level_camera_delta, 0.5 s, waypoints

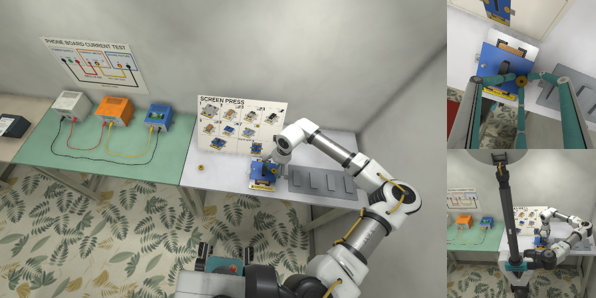R 242 945 421, 0 100 0, 96 0 -29, 31, tips 0 -22 199, 19 11 199, -19 11 199. Base. Camera 997, 0 87 50, 100 0 0

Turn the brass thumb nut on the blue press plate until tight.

R500503499500347500499t500501500i500500500m500500500 B500500500
